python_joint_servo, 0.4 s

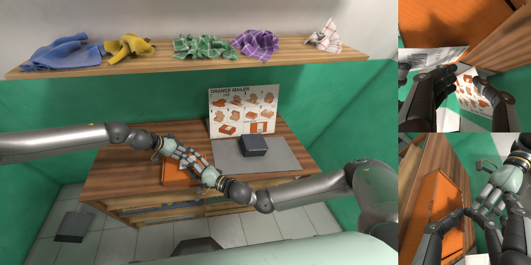R joints 51 51 -115 123 38 -19 59, 446 -4 929, 64 72 -26, 38 0 93, 0, tips 0 -9 145, 23 78 145, 0 4 147, -23 78 145. L joints 84 43 -107 110 -28 -10 -6, 549 18 939, 30 -61 -74, 89 45 -1, 30, tips 0 24 145, 23 -23 146, 0 -23 146, -23 -23 146. Torso joints 784. Base. Head -7 48. Camera 134 -10 1508, 66 -8 -74, -12 -99 0
right.servo_j([0.883, 0.882, -2.000, 2.152, 0.669, -0.326, 1.023])
right.gripper.move(0.000)
right.move_thumb(0.000, -0.009, 0.145)
right.move_index(0.023, 0.078, 0.145)
right.move_middle(0.000, 0.004, 0.147)
right.move_ring(-0.023, 0.078, 0.145)
left.servo_j([1.469, 0.749, -1.870, 1.920, -0.489, -0.170, -0.098])
left.gripper.move(0.030)
left.move_thumb(0.000, 0.024, 0.145)
left.move_index(0.023, -0.023, 0.146)
left.move_middle(0.000, -0.023, 0.146)
left.move_ring(-0.023, -0.023, 0.146)
torso.move(0.784)
base.move(0.000, 0.000, 0.000)
head.move(-0.118, 0.837)

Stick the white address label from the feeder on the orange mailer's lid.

right.servo_j([0.860, 0.870, -2.008, 2.131, 0.691, -0.310, 1.009])
right.move_thumb(0.000, 0.002, 0.140)
right.move_middle(0.000, -0.013, 0.138)
left.servo_j([1.457, 0.699, -1.871, 1.901, -0.477, -0.192, -0.079])
left.move_thumb(0.000, 0.025, 0.144)
left.move_ring(-0.023, -0.023, 0.147)
